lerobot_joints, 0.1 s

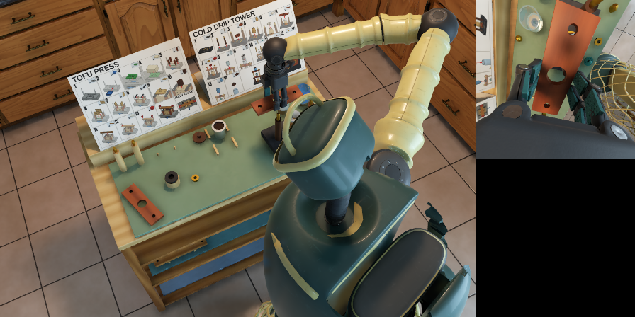R joints 120 74 52 122 93 78 -26, 590 -403 237, 0 1 -100, -94 33 1, 57. Torso joints 727. Base. Camera -193 465 1627, 42 -36 -83, -71 -70 -6
{"j1.pos": 120.4, "j2.pos": 73.6, "j3.pos": 52.0, "j4.pos": 121.8, "j5.pos": 92.9, "j6.pos": 78.2, "j7.pos": -25.8, "grip.pos": 51, "t1.pos": 727.4, "forward.pos": 0.0, "left.pos": 0.0, "turn_left.pos": 0.0}

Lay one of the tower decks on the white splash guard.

{"j1.pos": 122.5, "j2.pos": 78.0, "j3.pos": 51.4, "j4.pos": 125.8, "j5.pos": 91.8, "j6.pos": 80.9, "j7.pos": -26.1, "grip.pos": 42, "t1.pos": 727.4, "forward.pos": 0.0, "left.pos": 0.0, "turn_left.pos": 0.0}
